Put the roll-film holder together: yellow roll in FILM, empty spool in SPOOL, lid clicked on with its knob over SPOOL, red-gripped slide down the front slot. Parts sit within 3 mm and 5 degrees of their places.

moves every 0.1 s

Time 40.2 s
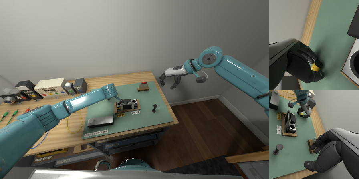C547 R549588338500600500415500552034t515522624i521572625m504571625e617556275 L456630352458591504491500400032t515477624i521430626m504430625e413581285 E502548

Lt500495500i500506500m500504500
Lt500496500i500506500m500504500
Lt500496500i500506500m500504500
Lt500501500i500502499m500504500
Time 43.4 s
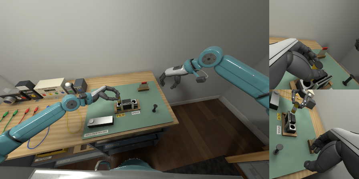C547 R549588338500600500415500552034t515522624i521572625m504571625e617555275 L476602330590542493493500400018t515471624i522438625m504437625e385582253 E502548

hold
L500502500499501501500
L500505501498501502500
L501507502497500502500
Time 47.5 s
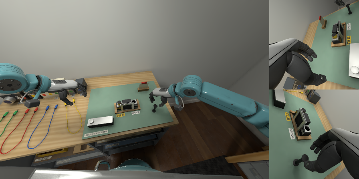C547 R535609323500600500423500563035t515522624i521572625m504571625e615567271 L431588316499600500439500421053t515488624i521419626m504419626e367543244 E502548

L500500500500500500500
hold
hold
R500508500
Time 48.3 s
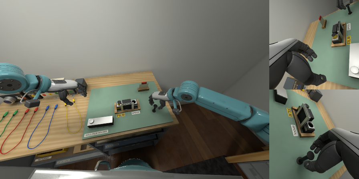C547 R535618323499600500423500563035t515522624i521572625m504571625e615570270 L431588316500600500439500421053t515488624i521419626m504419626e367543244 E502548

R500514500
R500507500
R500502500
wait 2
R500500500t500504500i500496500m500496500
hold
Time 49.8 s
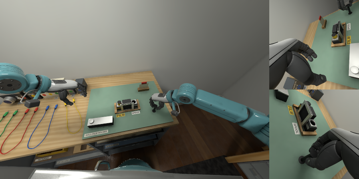C547 R535621323499600500423499563016t515531624i521561625m504561625e615571269 L431589316500600500439500421053t515488624i521419626m504419626e367543244 E502548

Rt500503500i500495500m500496500
Rt500503500
Rt500504500
Rt500502500i500498499
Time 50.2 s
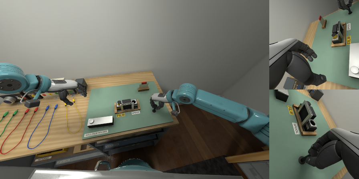C547 R535620323499600500423499563009t516533624i521557626m504556625e615571269 L431589316500600500439500421053t515488624i521419626m504419626e367543244 E502548

Rt500506498i500495498m500498499
Rt501509497i499492497m500497499
R499495500
R498486501500501500500t501509497i499492497m500497499
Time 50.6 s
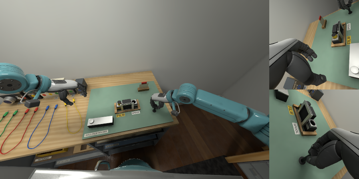C547 R535620323500600500423500563005t515535624i521556625m504554624e615571269 L431589316500600500439500421053t515488624i521419626m504419626e367543244 E502548

R490477504500504500500i500491497
R477473507500510500500t502510497i500490497
R465473511500514500500e471500529
R458475513500517500500i499491497
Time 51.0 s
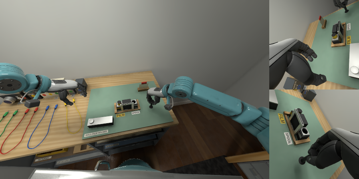C547 R526610326499600500431500572004t515535624i522555625m504553624e608570277 L431588316500600500439500421053t515488624i521419626m504419626e367543244 E502548

R456478514500518499500
R455480514500519500500
R458483513500518500500
R464488511500515500500
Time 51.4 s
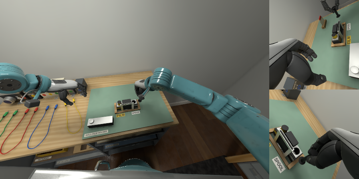C547 R510602332500600500450500587004t515535624i522555625m504553624e588571289 L431588316500600500439500421053t515488624i521419626m504419626e367543244 E502548

R474497508501511500500
R487506505
R496510501500502500500 L501500500
hold
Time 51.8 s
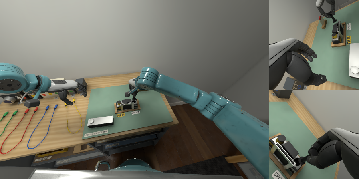C547 R501602334500600500462500593004t515535624i522555625m504553624e579572292 L431588316500600500439500421053t515488624i521419626m504419626e367543244 E502548

R500502500
hold
hold
R501503500501500502500
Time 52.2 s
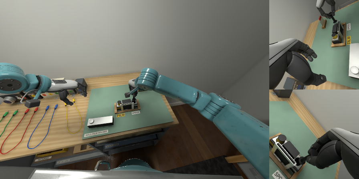C547 R501603334500600500462500593004t515535624i522555625m504553624e579572292 L431588316500600500439500421053t515488624i521419626m504419626e367543244 E502548

R502506501501500504500
R502509501501500505500
R502510501501500504500
R501511500t503509497i499492497
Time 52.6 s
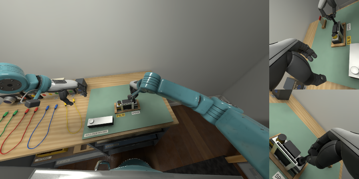C547 R501606335494600501462496593004t515535624i522555625m504553624e582575289 L431588316500600500439500421053t515488624i521419626m504419626e367543244 E502548

R500513500500500501500
R500514500
R500516500e502504497
R500517500t503511497i499491497
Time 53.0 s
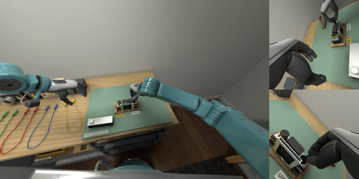C547 R501613335493600501462496593004t516535624i521555625m504553624e582577288 L431588316500600500439500421053t515488624i521419626m504419626e367543244 E502548

R500518501
R500517500
R500514499
R500508500
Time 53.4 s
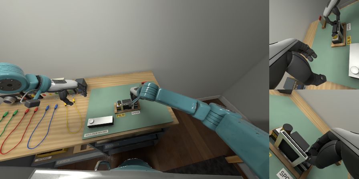C547 R501619335493600501462496593004t516535624i521556626m504553624e582580286 L431588316500600500439500421053t515488624i521419626m504419626e367543244 E502548

hold
hold
hold
Rt501505498i499495498 L500502499500506500500
Rt500499500i500499500m500499500 L501504498500513500500
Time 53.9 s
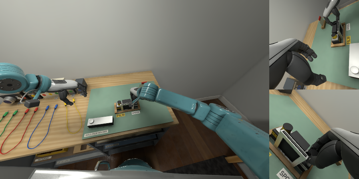C547 R501619335493600501462496593004t516535624i521556626m504553624e582580286 L431589316500600500437500423053t515488624i521419626m504419626e367543244 E502548

Ri500501500m500501500 L502507495500521500500
Rt500498500i500502500m500502500 L504509494500527500500
Rt500498500i500502500m500503500 L504510493500530500500
R500499500t500496500i500503500m500504500 L504510493500531500500
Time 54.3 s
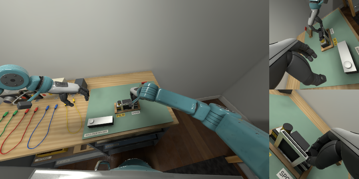C547 R501619335493600501462496593007t516534623i521558626m504554624e582580286 L432592314500600500414500449053t515488624i521419626m504419626e368546246 E502548

R501491500t500489501i500511500m500512501 L504510492500532500500
R505482500500498500500t500484500i500514499m500515501 L504510492500532500500
R517474502500494500500t500490501i500511500m500513501 L504510493500532500500
R530470503500489499500t499497500i500505500 L504510493500532500500
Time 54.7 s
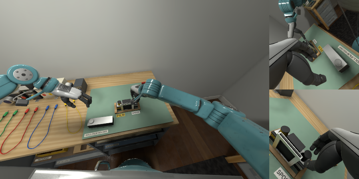C547 R504613335493600501459496591034t516521624i521571625m504568625e586577286 L434596311500600500400500493053t515488624i521419626m504419626e372555253 E502548

R540472503500485498500 L504510493500532500500
R545475503500483498500 L504510493500532501500
R547476504499482498500t500501500 L504510493500532501500e514512522
R547477504499482498500 L504510493500532501500
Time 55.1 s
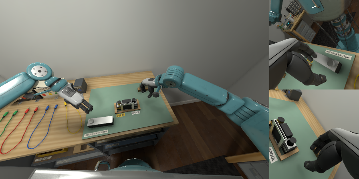C547 R522602336496600500439498579035t515522624i521572626m504571625e602567283 L436601307500600500408500539053t515488624i521419626m504419626e377562262 E502548

R547477504500482498500 L503510493500532500500
R546478503500482498500 L504510492500532500500
R542480502500484498500 L504510492500531501500e514505519
R535483502500486499500 L504510493500531501500e511496519
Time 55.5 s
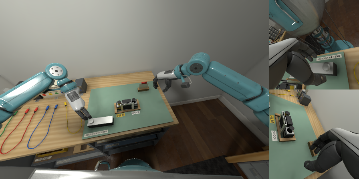C547 R541592337499600500421499561034t515522624i521572626m504571625e614559277 L437605304500600500435500576053t515488624i521419626m504419626e383565270 E502548

R525488502500490499500 L504510493500531500500e509489520
R516492501500494499500 L504511493500531500500e508486519
R508496500500497499500 L503512494500528500500e508488517
L503513495500522500500e508491513
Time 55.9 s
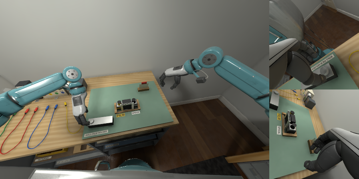C547 R549588338500600500415500553034t515522624i521572626m504571625e617556275 L439609301500600500474500597053t515488624i521419626m504419626e387561277 E502548

L501515497500513500500e506497508
L500515499500505500500
R499501500 L500510499
L500503499500500500500
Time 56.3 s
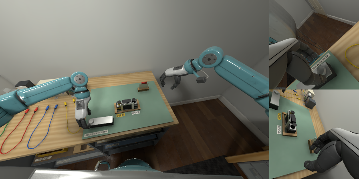C547 R549588338500600500415500553034t515522624i521572626m504571625e617556275 L439615301500600500486500599053t515488624i521419626m504419626e389561279 E502548

L500500500
hold
hold
L500508501
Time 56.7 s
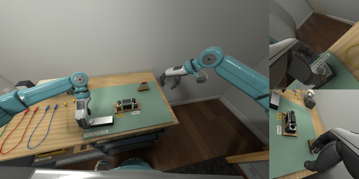C547 R549588338500600500415500553034t515522624i521572626m504571625e617556275 L439615301500600500486500599053t515488624i521419626m504419626e389561279 E502548

L501516502
L501520501
L501520501
L500518500
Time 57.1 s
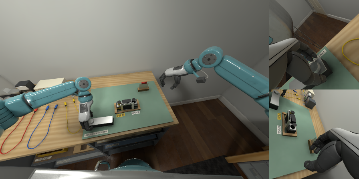C547 R549588338500600500415500553034t515522624i521572626m504571625e617556275 L440623301500600500486500599053t515488624i521419626m504419626e390564279 E502548

L500514500500500500500
L500508500
L500503500
hold
hold
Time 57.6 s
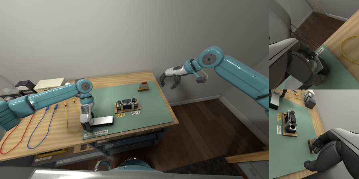C547 R549588338500600500415500553034t515522624i521572626m504571625e617556275 L439626301500600500486500599053t515488624i521419626m504419626e391565279 E502548

Lt500495500i500503500m500503500
Lt500493500i500505500m500505500
Lm500505500
Lt500495500i500506500m500506500
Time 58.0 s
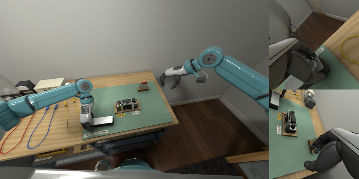C547 R549589338500600500415500553034t515522624i521572626m504571625e617556275 L439626301500600500486500599043t515482625i521423626m504424626e391565279 E502548

Lt500496500i500506500m500506500
Lt500496500i500506500m500506500
Lt500496499i500503499m500502499
Lt501484497i499509498m500504498
Lt502473493i499515496m500507497
Lt502471491i499518495m500509497
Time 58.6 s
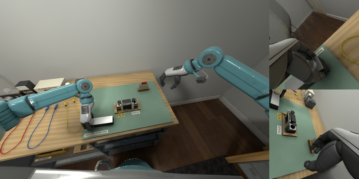C547 R549588338500600500415500553034t515522624i521572626m504571625e617556275 L439626301500600500486500599036t515479624i521428625m504427625e391565279 E502548

L500498500t502471491i499519495m500511497
L500489500i499520495
L500478500
L501464500500499500500e495484503
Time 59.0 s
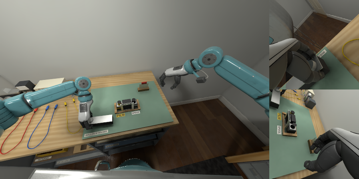C547 R549588338500600500415500553034t515522624i521572626m504571625e617556275 L439620301500600500486500599036t515478624i521428625m504427625e390564279 E502548

L502454501500497500500e493474505
L506451504500491500500e494473505
L511456506499483499500e497480504
L517472509499476499500
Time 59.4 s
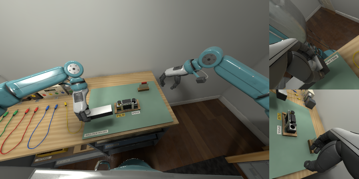C547 R549589338500600500415500553034t515522624i521572626m504571625e617556275 L443601303500600500469500595036t515478624i521428625m504427625e388554281 E502548

L520488511500470499500
L522498512500468500500
L522500512500467500500
L522500512501467499500
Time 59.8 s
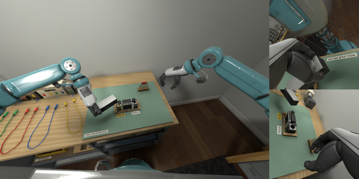C547 R549589338500600500415500553034t515522624i521572626m504571625e617556275 L452600308500600500430500571036t515478624i521428625m504427625e387554280 E502548

L522499512501468499500
L522499512501468499500
L522500512501468500500
L522500512501467500500
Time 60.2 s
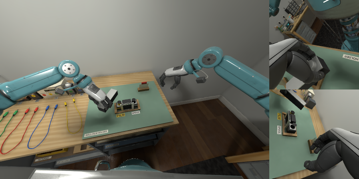C547 R549589338500600500415500553034t515522624i521572626m504571625e617556275 L460600312500600501407499537036t515478624i521428625m504427625e386555278 E502548

L522499512501467499500
L522499511501467499500
L522500511501468500500
L523500512501468500500
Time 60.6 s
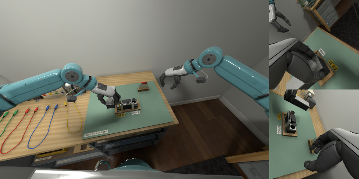C547 R549589338500600500415500553034t515522624i521572626m504571625e617556275 L471600318499600502401499485036t515478624i521428625m504427625e386555278 E502548

L523499512501467499500
L522499512500467499500
L522499511500467500500
L523499512501467500500
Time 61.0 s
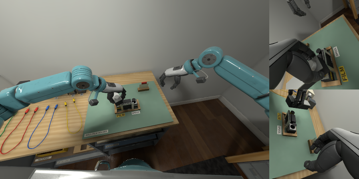C547 R549589338500600500415500553034t515522624i521572626m504571625e617556275 L480600323498600501419499441036t515478624i521428625m504427625e392558283 E502548

L523499513501467500500
L522499512501467500500
L522499512501467500500e538508522
L522500512500467500500e543506522
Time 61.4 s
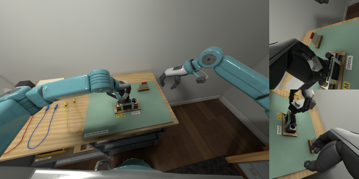C547 R549589338500600500415500553034t515522624i521572626m504571625e617556275 L490599328498600501455500411036t515478624i521428625m504427625e405562292 E502548

L523500512500467500500e546501522
L523499512501467501500e549499520
L522499512501468501500
L520502511500471500500
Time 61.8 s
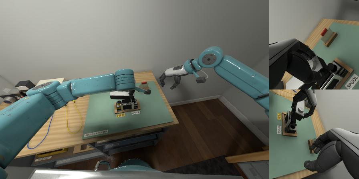C547 R549589338500600500415500553034t515522624i521572626m504571625e617556275 L499599333497600500500500400036t515478624i521428625m504427625e426563300 E502548

L516506509500476500500e537500506
L510511505500486501500e521494505
L504513502501494501500e507497502
L500509500
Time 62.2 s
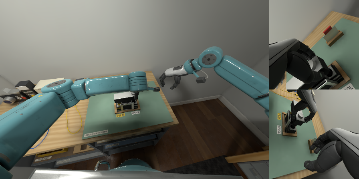C547 R549589338500600500415500553034t515522624i521572626m504571625e617556275 L502603335496600499518500402036t515478624i521428625m504427625e436562302 E502548

hold
L500500500
hold
hold
L500503500499502500500
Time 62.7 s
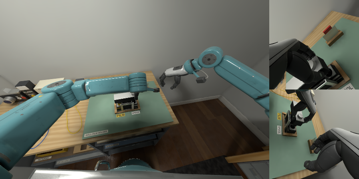C547 R549589338500600500415500553034t515522624i521572626m504571625e617556275 L502604335496600500518500402036t515478624i521428625m504427625e436563302 E502548

L501507500
L500513500499502500500
L500516500
L500518500
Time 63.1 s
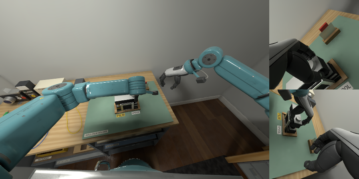C547 R549589338500600500415500553034t515522624i521572626m504571625e617556275 L502610335496600498516499401036t515478624i521428625m504427625e435565301 E502548

L500517500
L500513499
L500509500
L500507500
